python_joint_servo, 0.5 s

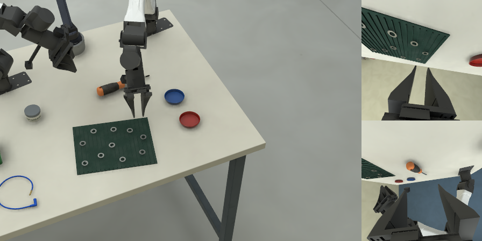R joints 50 -42 145 26 78 -16, 207 -85 121, 33 72 -61, -93 35 -8, 75. L joints 37 28 88 22 100 14, 489 3 75, 63 -25 -73, 33 94 -3, 26. Camera 1582 -594 1398, -55 39 -74, 55 83 2
right.servo_j([0.874, -0.732, 2.526, 0.451, 1.355, -0.271])
right.gripper.move(0.075)
left.servo_j([0.643, 0.491, 1.531, 0.392, 1.750, 0.248])
left.gripper.move(0.026)

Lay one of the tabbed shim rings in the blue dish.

left.servo_j([0.657, 0.507, 1.535, 0.362, 1.761, 0.244])
